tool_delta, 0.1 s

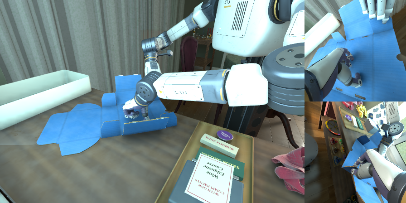R 17 311 693, -8 100 -2, 26 0 -97, 0, tips 15 39 124, 16 53 125, 6 44 72, -10 40 64, -21 39 58. L -45 370 533, 10 99 8, 71 -1 -70, 30, tips 17 -15 107, 16 -78 107, 6 -44 74, -10 -40 66, -22 -39 60. Camera 1099, 1 47 88, 100 -2 0

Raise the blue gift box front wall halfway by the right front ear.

R481500495499504500500t501513496i502489495m500500497r500500497l501500498 L499501521501501501499t498498502i500500500m500500500r500500500l500500500
